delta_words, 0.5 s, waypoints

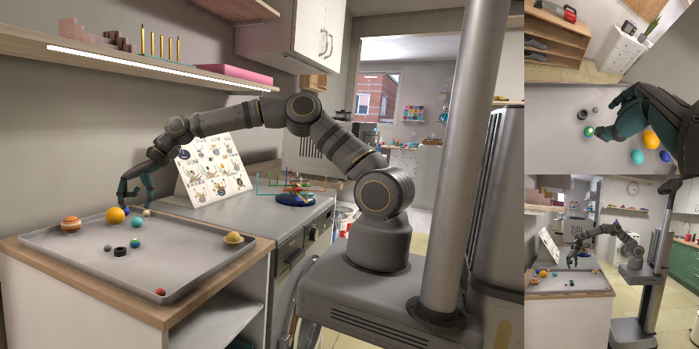R -299 231 746, 4 98 -18, -98 0 -21, 26, tips 13 12 104, 13 65 106, 6 36 62. Base. Camera 348, 1 18 98, 100 -5 0

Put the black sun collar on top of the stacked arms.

R left 25 down 62 near 31 ccw 5 tipleft 1 open 1t500500500i500500500m500500500 B500500500
